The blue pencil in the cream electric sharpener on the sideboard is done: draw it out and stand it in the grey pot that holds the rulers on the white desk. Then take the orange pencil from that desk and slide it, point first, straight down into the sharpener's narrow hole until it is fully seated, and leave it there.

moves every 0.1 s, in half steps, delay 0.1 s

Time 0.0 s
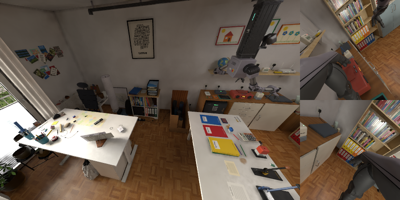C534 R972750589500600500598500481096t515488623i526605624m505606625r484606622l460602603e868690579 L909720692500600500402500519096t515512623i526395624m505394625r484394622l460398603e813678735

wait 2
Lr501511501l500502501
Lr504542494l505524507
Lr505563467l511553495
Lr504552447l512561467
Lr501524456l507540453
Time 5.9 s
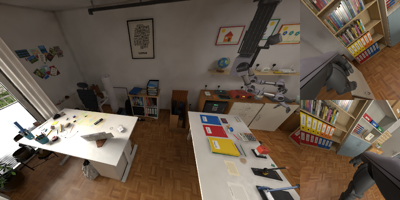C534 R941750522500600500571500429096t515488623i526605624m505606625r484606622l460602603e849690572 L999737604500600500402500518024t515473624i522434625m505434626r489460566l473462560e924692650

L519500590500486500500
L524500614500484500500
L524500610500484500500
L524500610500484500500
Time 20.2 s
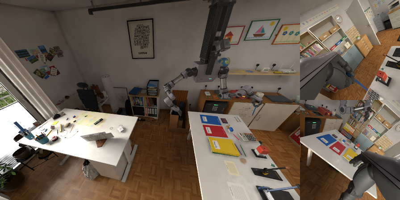C534 R568716486500600500599500484096t515488623i526605624m505606625r484606622l460602603e551665567 L785688474519597486422524558000t515460624i521446626m505452624r488458557l472461552e751701555

B509489490
B513483485
B517477480
B520471476
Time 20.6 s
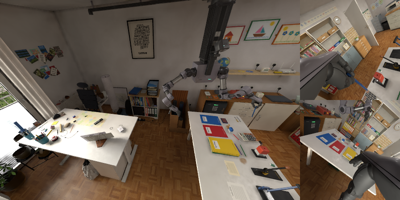C534 R563716486500600500598500482096t515488623i526605624m505606625r484606622l460602603e546666567 L780688469519597485424524560000t515460624i521446626m505452624r488458557l472461552e746701550

B524467472
B527463469
B530459465
B532454461
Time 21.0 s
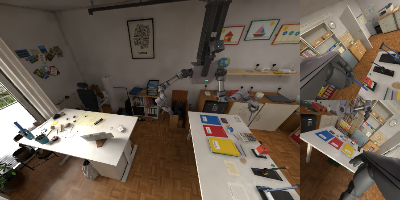C534 R539716486500600500596500473096t515488623i526605624m505606625r484606622l460602603e531665568 L754688450517597484429524567000t515460624i521446626m505452624r488458557l472461552e728701535

B535451458
B536449456
B538446454
B539444453
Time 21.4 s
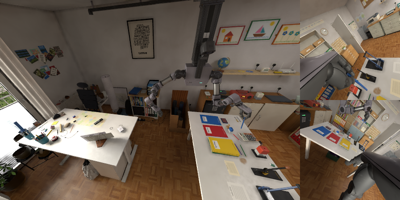C534 R506716489500600500592500461096t515488623i526605624m505606625r484606622l460602603e508665571 L715688426515597482438524575000t515460624i521446626m505452624r488458557l472461552e700701514

B541443452
B541442450
B541441450
B542440449
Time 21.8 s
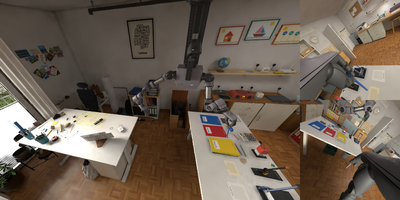C534 R468715498500600500585500448096t515488623i526605624m505606625r484606622l460602603e482665579 L665688405512597480450524583000t515460624i521446626m505452624r488458557l472461552e663701495

B542441450
B541442451
Lm500501499 B540443451
B538446454
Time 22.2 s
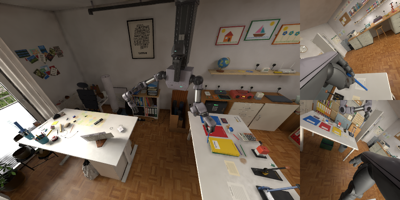C534 R435716511500600500578500437096t515488623i526605624m505606625r484606622l460602603e457665592 L618688393510597478461524589000t515460624i521446626m505452624r488458557l472461552e623701480

B537447455
B535451458
B533454461
B530458464
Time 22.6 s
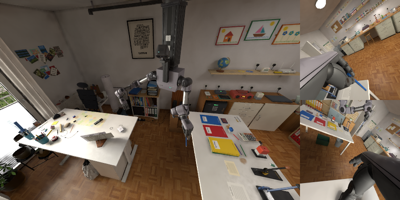C534 R402715530500600500568500427096t515488623i526605624m505606625r484606622l460602603e436665606 L567688387506597477474524594000t515460624i521446626m505452624r488458557l472461552e585701473

B528462467
B525467471
B521472476
Lm500499500 B517476480
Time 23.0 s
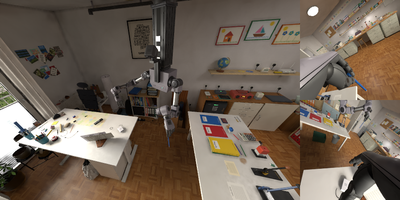C534 R378715549500600500559500420096t515488623i526605624m505606625r484606622l460602603e422665618 L525688388504597476485524596000t515460624i521446626m505452624r488458557l472461552e557701471

B514481484
B510486488
B506492493
B503497497
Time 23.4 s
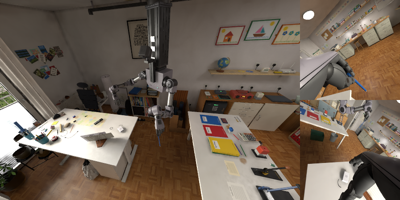C534 R367715558500600500555500417096t515488623i526605624m505606625r484606622l460602603e415666625 L506688390502597476490524597000t515460624i521446626m505452623r488458557l472461552e543701471

B505500497
B510500493
B517498487
B525496482
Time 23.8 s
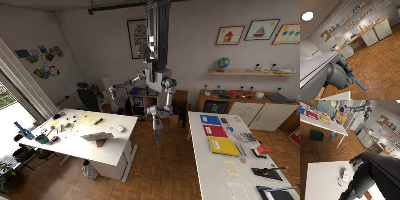C534 R366716559500600500554500416096t515488623i526605624m505606625r484606622l460602603e414666625 L502688389502597476492524597000t515460624i521446626m505452623r488458557l472461552e539701469

B531496478
B538495474
B543494470
B548493466
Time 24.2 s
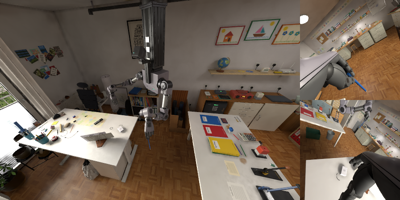C534 R356716561500600500548500413096t515488623i526605624m505606625r484606622l460602603e408665624 L481688383500597476498524597000t515460624i521446626m505452623r488458557l472461552e524701461

B553493462
B558492458
B561491457
B565490454
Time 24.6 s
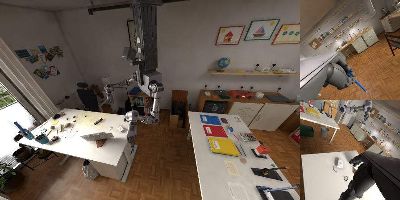C534 R339715566500600500538500408096t515488623i526605624m505606625r484606622l460602603e399665623 L444688375498597476509524597000t515460624i521446626m505452623r488458557l472461552e495701448

B567490452
B570490450
B570490450
B571489449
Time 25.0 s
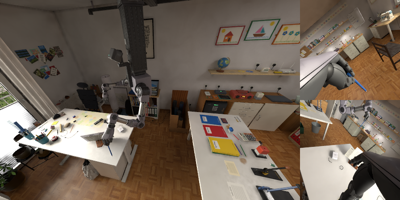C534 R319715576500600500524500403096t515488623i526605624m505606625r484606622l460602603e386665624 L395688371494597477523524594000t515460624i521446626m505452623r488458557l472461552e456701436

B573489448
B571489449
B569490450
B568490451
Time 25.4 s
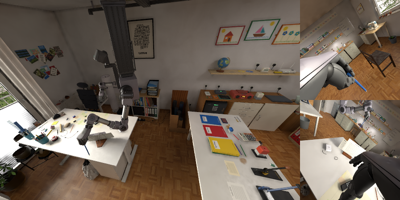C534 R300715589500600500509500400096t515488623i526605624m505606625r484606622l460602603e374665626 L343688375491597478537524590000t515460624i521446626m505452623r488458557l472461552e413701430

B565490454
B563491456
B559492458
B554492461
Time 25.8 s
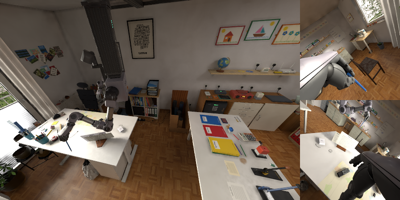C534 R284716604500600500495500400096t515488623i526605624m505606625r484606622l460602603e362665630 L296688386488597480549524584000t515460624i521446626m505452623r488458557l472461552e373701430

B549493465
Lm500499501 B543494470
B538495473
B532496477
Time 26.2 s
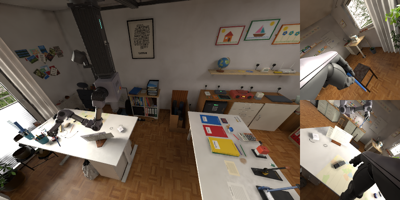C534 R273716616500600500484500401096t515488623i526605624m505606625r484606622l460602603e354665634 L262688398486597481558524578000t515460624i521446626m505452624r488458557l472461552e343701434

B526497482
B519498487
B511499491
B505500496
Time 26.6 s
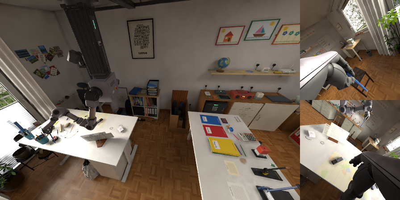C534 R268715623500600500479500402096t515488623i526605624m505606625r484606622l460602603e349666636 L245688406485597482562524575000t515460624i521446626m505451624r488458557l472461552e327701437

B503502497
B506506495
B512510490
B518514485
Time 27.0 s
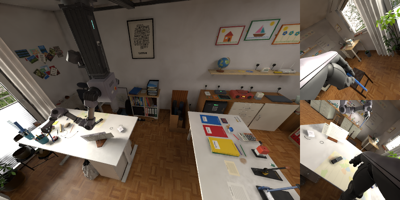C534 R268716624500600500477500403096t515488623i526605624m505606625r484606622l460602603e349666635 L240688408484597482564524573000t515460624i521446626m505451624r488458557l472461552e324701437

B524518480
B528522476
B533526472
B537529469
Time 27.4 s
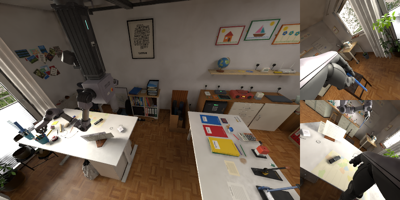C534 R264716622500600500472500404096t515488623i526605624m505606625r484606622l460602603e346665629 L225688408483597483568524570000t515460624i521446626m505451624r488458557l472461552e310701432

B541532465
B546535461
B548537459
B552539457
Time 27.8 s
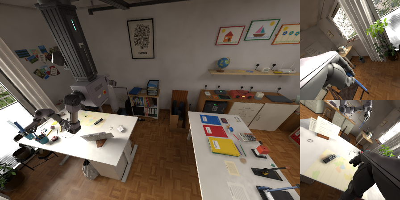C534 R258716620500600500462500408096t515488623i526605624m505606625r484606622l460602603e341665618 L197688410482597485574524562000t515460624i521446626m505451624r488458557l472461552e284701426

B554540455
B556542453
B557543452
B558544451
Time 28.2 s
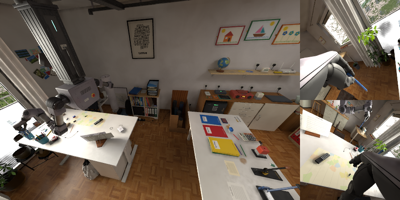C534 R250715617500600500450500414096t515488623i526605624m505606625r484606622l460602603e331665604 L161688418480597487582524552000t515460624i521446626m505451624r488458557l472461552e250701422

B559545450
B559544451
B557543452
B555542453
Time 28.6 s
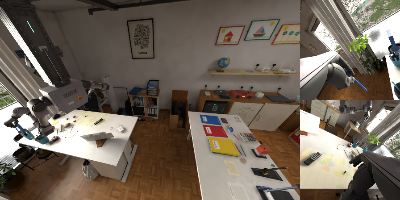C534 R242716616500600500439500421096t515488623i526605624m505606625r484606622l460602603e319665591 L128688430478597490588524540000t515460624i521446626m505451624r488458557l472461552e212701422

B555542453
B552539457
B549537459
B545535461
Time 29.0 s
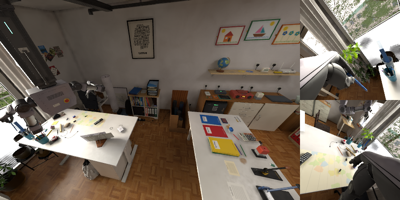C534 R232716616500600500427500431096t515488623i526605624m505606625r484606622l460602603e307665580 L090688450477597494594524526000t515460624i521446626m505451624r488458557l472461552e177701428

B541532465
B537529468
B533526472
B518516476
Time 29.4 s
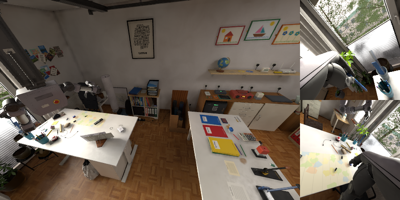C534 R226716616500600500420500440096t515488623i526605624m505606625r484606622l460602603e296665573 L066688468477597496596524516000t515460624i521446626m505451624r488458557l472461552e149701436

B505506480
B497500484
B498500488
L498498500500500502500 B499501493
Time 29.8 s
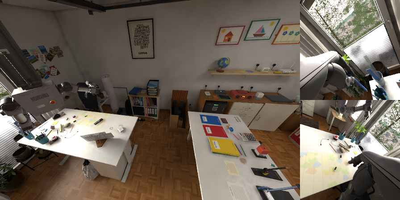C534 R228716616500600500417500445096t515488623i526605624m505606625r484606622l460602603e296666568 L061688477477597498597523510000t515460624i521446626m505451624r488458557l472461552e142701441

hold
hold
hold
hold
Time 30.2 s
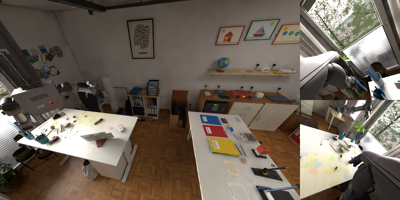C534 R231716615500600500416500446096t515488623i526605624m505606625r484606622l460602603e297666567 L061688479476597498597524508000t515460624i521446626m505451624r488458557l472461552e142701441

hold
R500502500 L500502500
R500508500e500508500 L500508500e500508500
R500522500e500522500 L500522500e500522500
R500536500e500536500 L500536500e500536500
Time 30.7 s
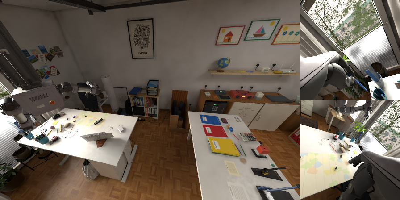C534 R231716615500600500416500446096t515488623i526605624m505606625r484606622l460602603e297666567 L061689479476597498597524508000t515460624i521446626m505451624r488458557l472461552e142701441

R500548500e498546498 L500548500e504544497
R500554500e495550497 L500554500e505546495
R500546500e498544498 L500546500e504542497
R500540500e500540500 L500540500e500542500
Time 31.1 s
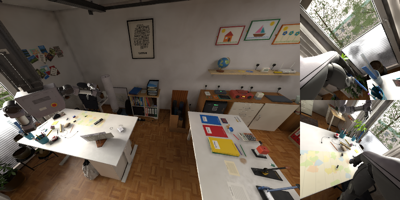C534 R231726615500600500416500446096t515488623i526605624m505606625r484606622l460602603e297676566 L061699479476597498597524508000t515460624i521446626m505451624r488458557l472461552e143710441

R500536500e502538502 L500536500e498540502
R500542500e500542500 L500540500e500542500
R500542500e500542500 L500540500e500542500
R500540500e500540500 L500542500e500542500
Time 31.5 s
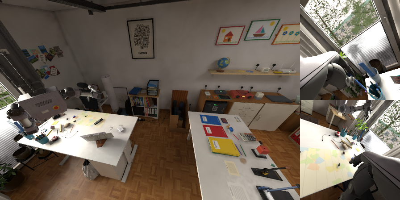C534 R231735615500600500416500446096t515488623i526605624m505606625r484606622l460602603e297685566 L061707479476597498597524508000t515460624i521446626m505451624r488458557l472461552e143719441

R500540500e500540500 L500542500e500542500
R500536500e502536502 L500536500e496540503
R500522500e507526503 L500522500e493532507
hold
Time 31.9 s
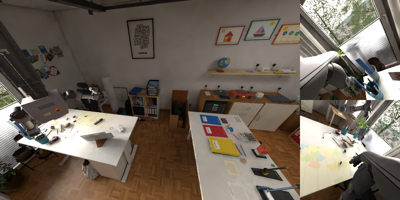C534 R231744615500600500416500446096t515488623i526605624m505606625r484606622l460602603e297693566 L061716479476597498597524508000t515460624i521446626m505451624r488458557l472461552e143728441

hold
hold
hold
R500502500
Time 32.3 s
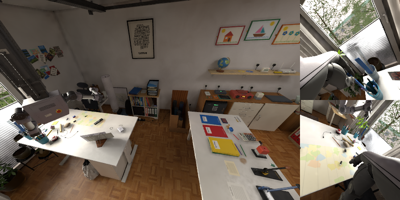C534 R231745615500600500416500446096t515488623i526605624m505606625r484606622l460602603e297695567 L061717479476597498597524508000t515460624i521446626m505451624r488458557l472461552e142730442

L491494493502502500500
L463474473506510497500
L438456457509516492500
L430452453509518492500
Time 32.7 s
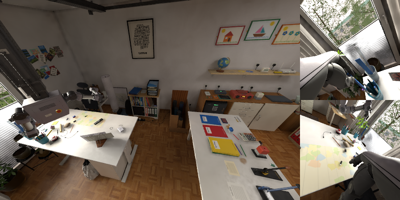C534 R231745616500600500416500446096t515488623i526605624m505606625r484606622l460602603e297695567 L058715477477597501597523506000t515460624i521446626m505451624r488458557l472461552e136728435

L430458457511518492500
L427468463511520492500
L421472464513520490500
L414480471515522490500
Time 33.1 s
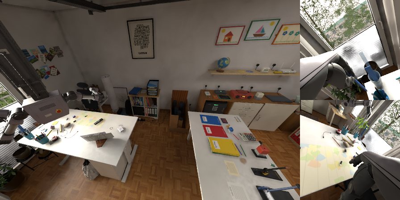C534 R231745615500600500416500446096t515488623i526605624m505606625r484606622l460602603e297695567 L044707469482598509598518496000t515460624i521446626m505451624r488458557l472461552e113704400

L405486477517524489500
L398496484517524489500
L395508490517524491500
L401528502515524492500
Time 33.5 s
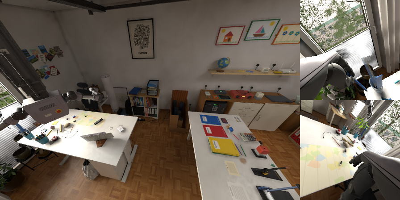C534 R231745615500600500416500446096t515488623i526605624m505606625r484606622l460602603e297695567 L023703463494597522597510479000t515460624i521446626m505451624r488458557l472461552e105682388

L414544510513520494500
L444560517508514497500
L477572518502506500500
L496560513500502500500
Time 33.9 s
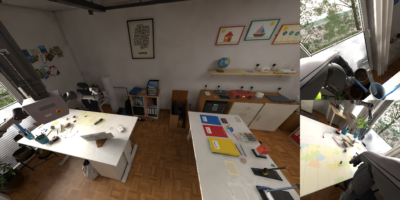C534 R231745615500600500416500446096t515488623i526605624m505606625r484606622l460602603e297695567 L006711464504595531593507465000t515460624i521446626m505451624r488458557l472461552e099691409

L501530506
hold
hold
L505530519
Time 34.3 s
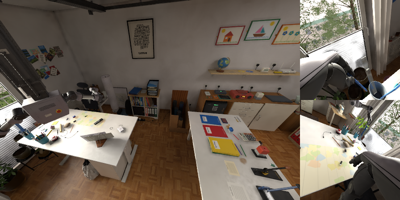C534 R231745615500600500416500446096t515488623i526605624m505606625r484606622l460602603e297695567 L005719466505595531593507464000t515460624i521446626m505451624r488458557l472461552e100694412

L506560538502500500500
L509572543
L506570539502498502500
L505576532504498501500
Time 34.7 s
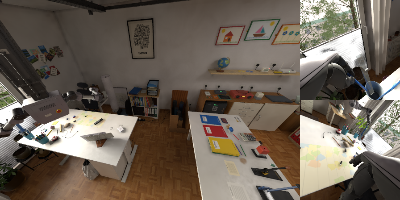C534 R231745616500600500416500446096t515488623i526605624m505606625r484606622l460602603e297695567 L007729472505595532593507464000t515460624i521446626m505451624r488458557l472461552e102699418

L506582523
L502582514502500500500
L501580508502500500500
L501578506502500500500
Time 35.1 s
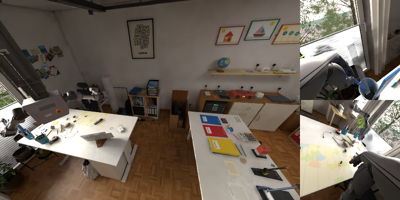C534 R231745615500600500416500446096t515488623i526605624m505606625r484606622l460602603e297695567 L008744477504594534593508465000t515460624i521446626m505451624r488458557l472461552e105705425

L501574504502500500500
L500562502
L500546500
L500536500502500500500
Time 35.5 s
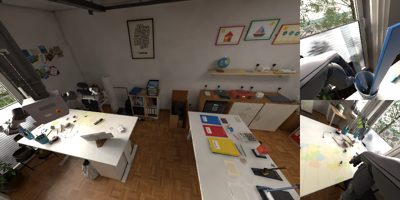C534 R231745615500600500416500446096t515488623i526605624m505606625r484606622l460602603e297695567 L008761478505593536593508465000t515460624i521446626m505451624r488458557l472461552e105706431

L498528502
L498516500
hold
hold
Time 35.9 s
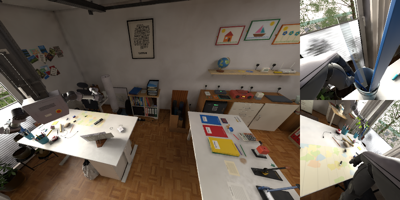C534 R231745615500600500416500446096t515488623i526605624m505606625r484606622l460602603e297695567 L007767479505593537593509465000t515459624i521446626m505451624r488458557l472461552e104704435

hold
Rm500493500r500499500
Rm500467494r502480500l502492504
Rm500444473r504448487l508464505
Ri500499500m500448456r505437457l512440485
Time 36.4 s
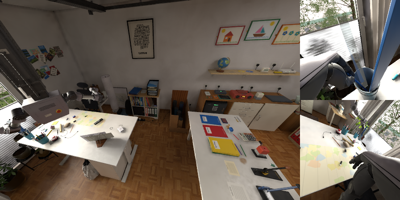C534 R231745615500600500416500446092t515488623i526605624m505585623r485594622l461598606e297695567 L007767478505593536593509465000t515459624i521446626m505451624r488458557l472461552e104704435

Rm500471460r503457447l511446458
Rm500491477r501484461l505472454
Rm500497492r500499483l501494472
Rm500500495r500500494l500501490
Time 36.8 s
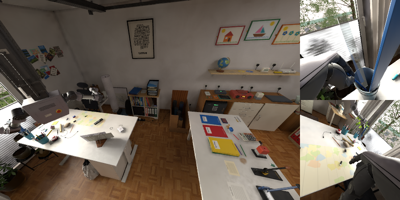C534 R231745615500600500416500446071t515488623i526604625m505544580r489540572l473536571e297695567 L007767478505593536593509465000t515459624i521446626m505451624r488458557l472461552e104704435

Rt500501500i499494501l500501496 Lt501497499i500504498
R502498500t500505501i499491501m500501497 Lt500499500i500501500
R502494500t500508501i499489501 L502504502t500501500i500499500
R500492500t500510501i499489499 Lm500499500
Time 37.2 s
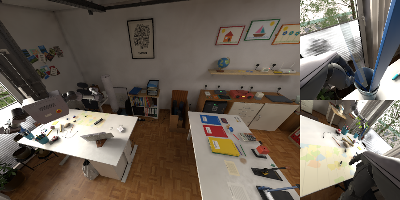C534 R231745615500600500416500446067t515490623i525599625m505544575r489540566l473538560e297695567 L007767478505593536593509465000t515460624i521446626m505451624r488458557l472461552e104704435

R500494500t500511501i499489494 Lt500501500i500500499m500498500
R500494500t500511496i499489489 Lt500501500i500499500
R500494500t500511491i499490486 L500498498t500503500i500498500m500495501
R500494502t500511486i500497493 L499480494t500507500i501493499m500488501r500501503l500501502
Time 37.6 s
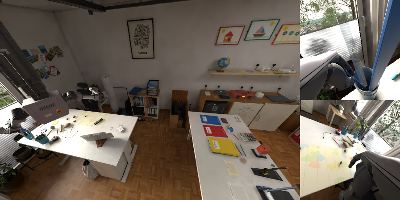C534 R231743615500600500416500446043t515505623i524582617m505544574r489540566l473538560e298694567 L008768479505593536593508465000t515461624i521443626m505450624r488458557l472461552e104704435

R500494500t500510487i500497494 L498460486t500508500i501492499m500485501r500501505l500501504
R500494500t500503500i500497499 L497448480i500495500m500491501r500502506l500501505
R500494500t500507502i499490495m500500498r500501498l500500498 L494440475t500502501m500497501r500501505l500501504
R500494500t500501498i500499500m500499500r500501500l500500499 L490426461i500501500r500501504l500501503
